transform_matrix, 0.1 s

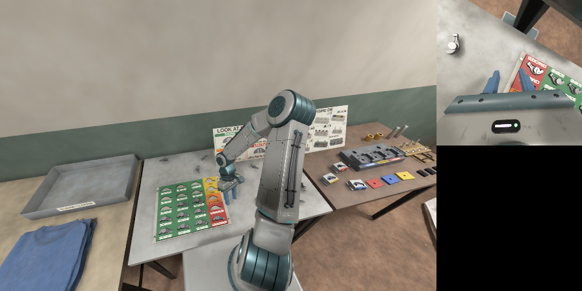R 348 -20 77, -44 -3 -90, -48 86 20, 42. Base. Camera 4 130 788, 71 -18 -68, -24 -97 0
matrix: -0.760 -0.477 -0.441 0.348 -0.517 0.855 -0.032 -0.020 0.393 0.204 -0.897 0.077; gripper: 0.042
base: 0.000 0.000 0.000

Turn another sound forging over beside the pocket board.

matrix: -0.795 -0.344 -0.499 0.346 -0.385 0.923 -0.023 -0.076 0.468 0.174 -0.866 0.075
